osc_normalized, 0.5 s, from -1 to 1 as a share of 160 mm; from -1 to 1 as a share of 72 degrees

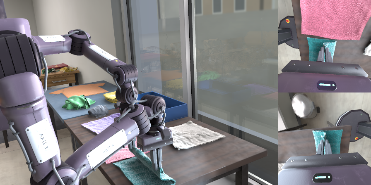R 452 -110 74, 0 0 -100, -100 0 0, 4. L 453 89 73, 0 0 -100, 100 0 0, 4. Base. Camera 57 -850 544, 42 87 -25, 89 -45 -8

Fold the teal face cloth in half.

[-0.214, -0.001, -0.208, 0.000, 0.000, 0.000, 1.00, -0.214, 0.004, -0.206, 0.000, 0.000, 0.000, 1.00, 0.000, 0.000, 0.000]
